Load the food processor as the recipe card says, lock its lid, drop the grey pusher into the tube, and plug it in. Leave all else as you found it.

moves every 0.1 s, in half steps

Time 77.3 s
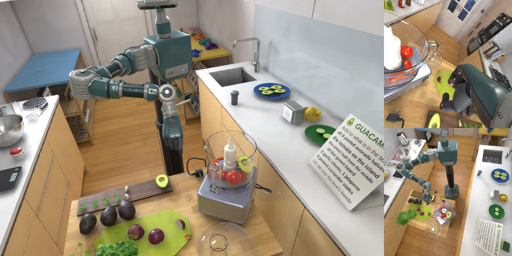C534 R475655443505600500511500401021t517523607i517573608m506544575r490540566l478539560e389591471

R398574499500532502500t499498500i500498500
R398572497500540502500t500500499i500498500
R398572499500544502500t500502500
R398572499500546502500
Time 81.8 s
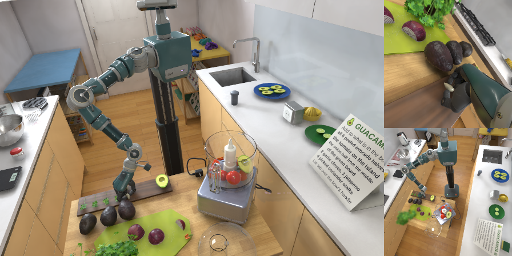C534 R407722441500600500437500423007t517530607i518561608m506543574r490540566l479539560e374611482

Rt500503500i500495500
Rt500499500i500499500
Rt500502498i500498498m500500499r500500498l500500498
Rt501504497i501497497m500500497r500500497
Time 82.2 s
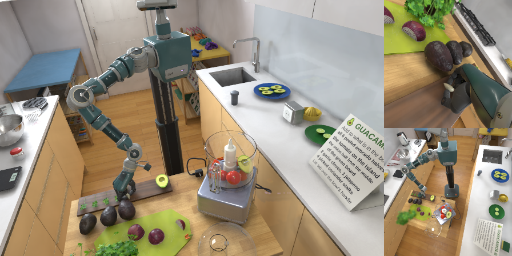C534 R407722441500600500437500423005t517531607i518559608m506543574r490540566l479539559e374611482

Ri501497498r500500497l501500497
R502490502i501495499m500500497r500500497
R506464502m500500497r500500497l501501497
R514436501t499501501i500496499m500500497r500500497
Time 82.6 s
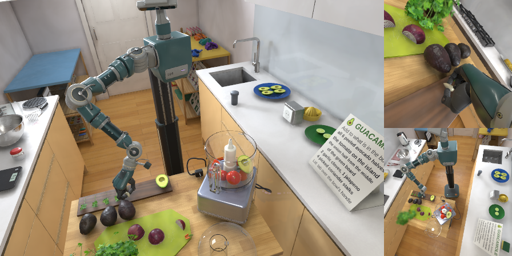C534 R408717441500600500437500423002t518534605i519559608m506544569r490540561l479540555e372610483

R540414498t499499501i500497498m500500497l500500498
R566404497r500501499l500500499
R590406495t500501499e523480479
R604412495i501496498m500501499r500501499l500501499e542484466
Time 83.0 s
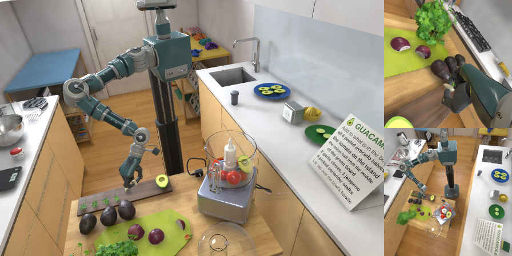C534 R423698440500600500437500423003t517533606i518558608m506544567r490541560l479540554e372605482

R608414493t501503499m500501498e556482459
R608414495i501496498r500501498l500501498
R606414495m500500498
R606416497t500504499i501494498m500500498r499501498
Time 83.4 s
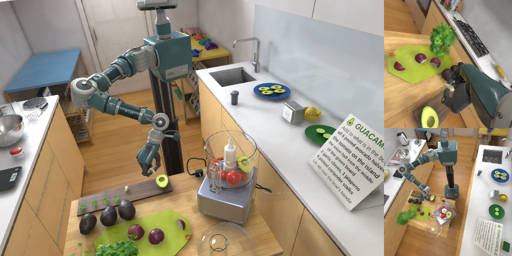C534 R446680438500600500437500422003t518533606i519558608m506545565r490542558l478541552e385601473

R606416495l500500499
R606414495t500502499i501496498r500501499
R606414495t500501499i500497498m500500502r500500501l501499501
R606416497m500500503r500500502l501499502e591462477
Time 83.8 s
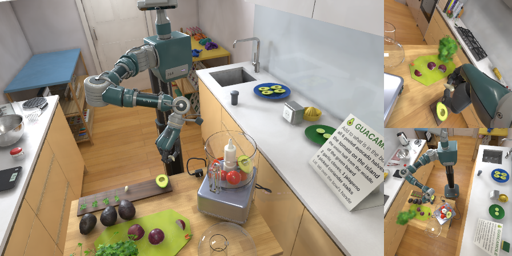C534 R468662436500600500437500422003t518533606i519558608m506544565r490542558l479541552e403597466

R606416497
R606414495m500499502r500500502l500500502
R604416497500498500500e598448499
R604416497e603432509
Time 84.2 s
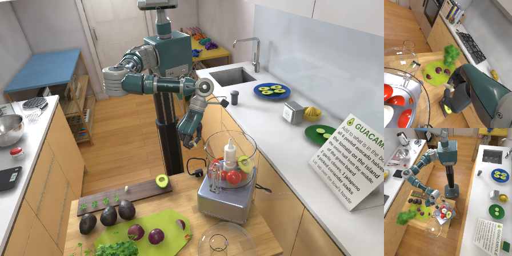C534 R488646434500600501437500422002t518533606i518558608m506544567r490542560l478541554e424587464

R606414497e605430519
R608420495e609450525
R616436494e618474532
R618462494t500502499i501495497l501500499e626498538
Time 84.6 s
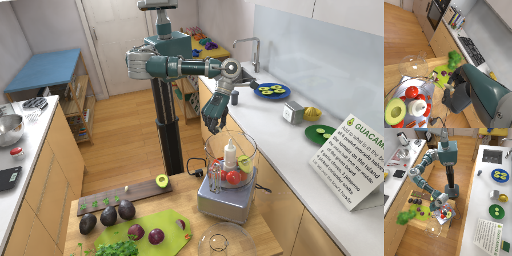C534 R515628432500600501438501422002t518533606i518558608m506543567r490542560l478541555e447576469

R608500497m500501499r500500499e618518540
R586538498t500503499i501494497m500501498r500500498l500500498
R548568500m500501498r500501497l500501498
R516584501m500501498
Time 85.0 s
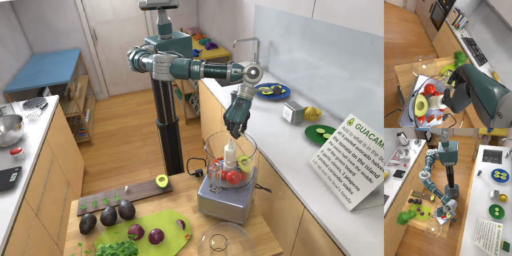C534 R531635431500600501438500422003t518533606i518558608m506544565r490542558l478541553e467581476

R498592500m500500498r500501498l500501499
R496588502t500502499i501496498m500500499r500500499
R498572504t500501499i501497498m500499501r500499501l500499501
R500550504m500499503r500499502l501499502
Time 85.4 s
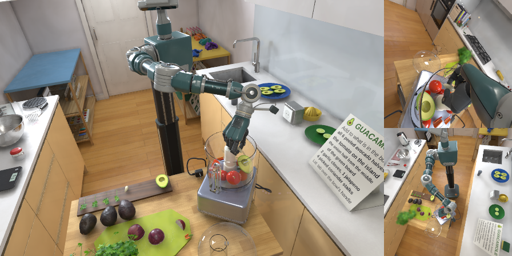C534 R531654431500600500438500422003t518533606i519558608m506544565r490542557l478541552e468592475

R502526504t500501500r500499503l501499502
R500510504m500500502
hold
hold
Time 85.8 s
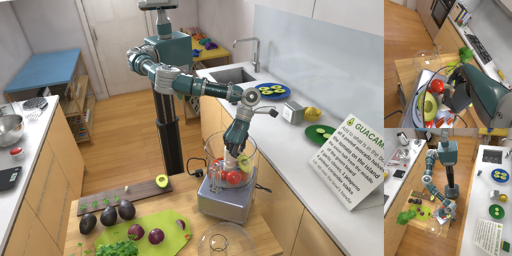C534 R531657431500600500438500422003t518533607i519558608m506544567r490541560l479540554e468594475

hold
Rm500500501l500500501
Rt500501499i500498499
Rt500499500i500501500m500500499l500500499
R500496504m500500499l500500499
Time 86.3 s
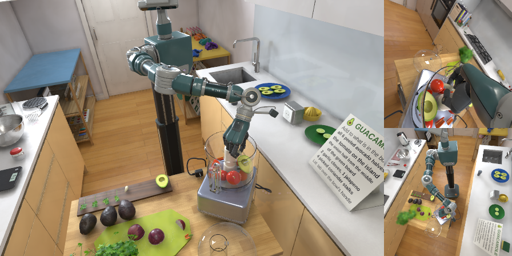C534 R531657431500600500438500422004t518533607i519559608m506544568r490541560l478540554e468594475

Rt500498500i500502500
Rt500497500i500502500
Rt500496500i500503500
Rt500492500i499509500m500500503r500500502l500500502
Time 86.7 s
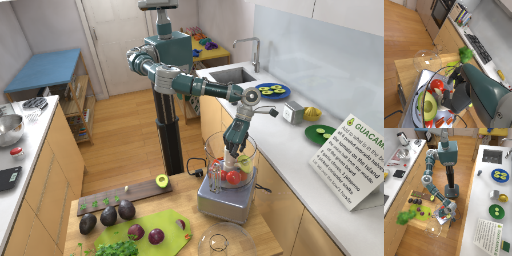C534 R531656431500600500438500422008t518529607i519561608m506544567r490541560l478540554e468594475

Rt499495500m500500505r500500503
Rm500500505r500500503
Ri499502500m500500504l500500502
Rr500500502
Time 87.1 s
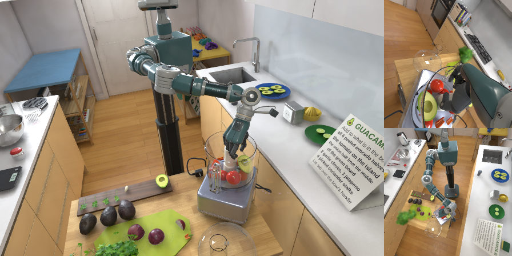C534 R531656431500600500438500422017t517524607i518569608m506544573r490541563l478540556e468594475

R500498504l500500502
R500478504m500500501r500500502
R500448504r500499501
R498414504r500499501l501500501
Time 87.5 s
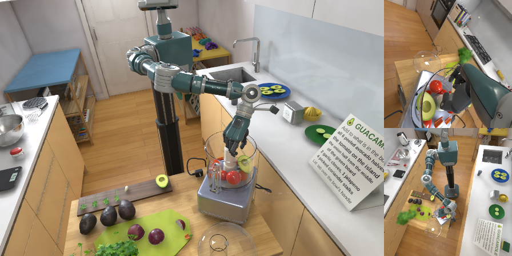C534 R531653430500600500438500422018t517524607i517570608m506544574r490541565l478540558e468591475

R496388504500500502500l501499502e500442508
R466394508500508502500l500499501
R425424516500516500500l500499501
R391470519500522500500e406460467
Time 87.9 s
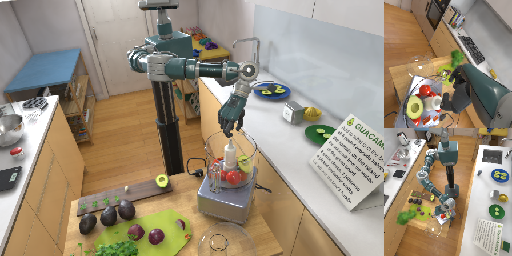C534 R524631432500600500433500425018t517524607i517570608m506544574r490540566l478539559e460580473

R375512520500528500500e403456475
R375548522502530500500e411464482
R383570524502530500500e417492482
R389578524502528502500e421520480
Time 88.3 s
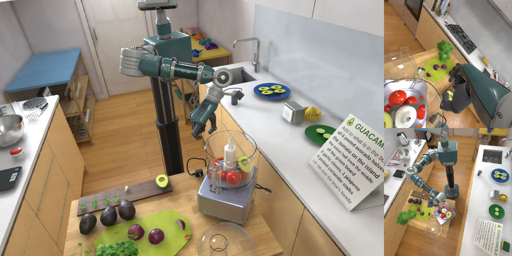C534 R497639436501600499420500441018t517524607i517570608m506544574r490540566l478539560e439573468

R389580524502528502500e419532482
R387578522502528502500e417534486
R387576522500528500500e417538490
R387576524500524500500e418536496
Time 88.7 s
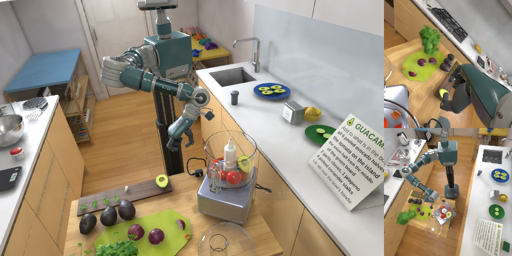C534 R473655441500600500409500458018t517524607i517570608m506544574r490540566l478539560e421579465

R389576524502520502500e414538502
R389576522502518502500e416548506
R391576521500516500500
R389574522500512500500
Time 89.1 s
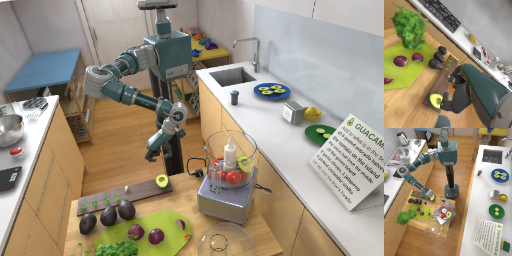C534 R452670444500600500405500470018t517524607i517570608m506544574r490540566l478539560e403588467

R389574522500508500500
R391576521e408552535
R391576521500504500500
R395570521e418548548
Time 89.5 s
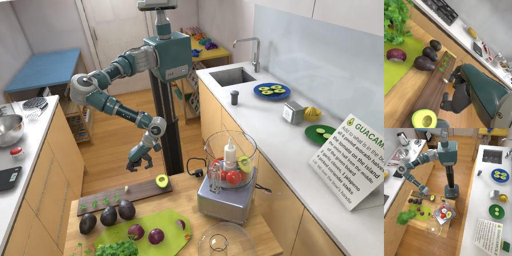C534 R425689449501600501403501475018t517524607i517570608m506544574r490540566l478539560e384598474

R403564521498504502500e428542548
R419554518e448530539
R444538511
R470520505
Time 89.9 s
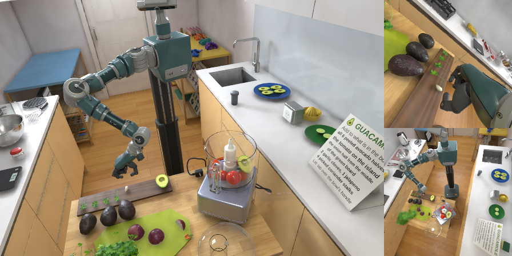C534 R408701453500600500403500477018t517524607i517570608m506544574r490540566l478539560e372604482

R488508505
hold
hold
hold
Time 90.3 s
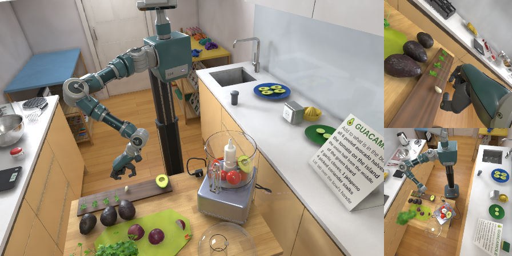C534 R406702453500600500403500477018t517524607i517570608m506544574r490540566l478539560e371605482

R494528504500514500500
R488558507500528498500
R490574506500526498500
R494570504500516500500
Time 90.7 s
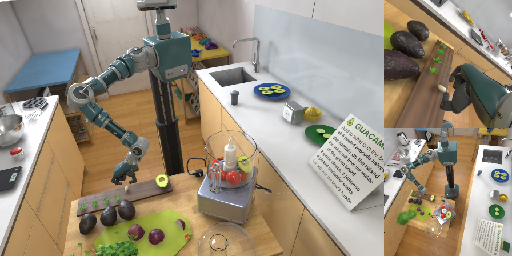C534 R404714453500600500400500493018t517524607i517570608m506544574r490540566l478539560e376609480

R498558506500508500500
R500540506
R500522504
hold
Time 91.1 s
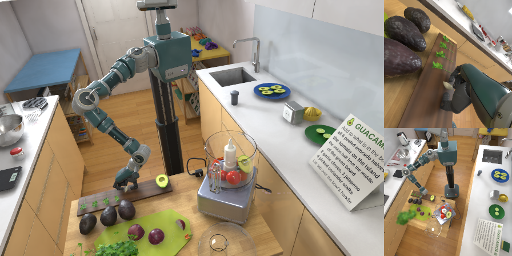C534 R404722453500600500400500495017t517524607i517569607m506544574r490540566l478539560e380614478

hold
Rt501503499i500498500
Rt501505499i501495500
hold
